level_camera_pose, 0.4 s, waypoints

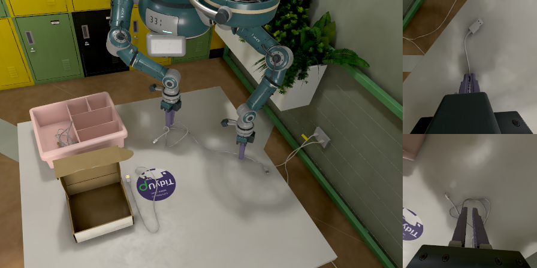R -37 942 941, 0 100 0, 52 0 85, 12. L 268 997 837, 11 99 -5, -34 -1 -94, 3. Camera 1762, 7 72 69, 99 -10 0
R491736485500600500552500585012 L567749459511599495466499406003

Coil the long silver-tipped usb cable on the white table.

R491735485499600500552500586012 L567749459511599495466499406016
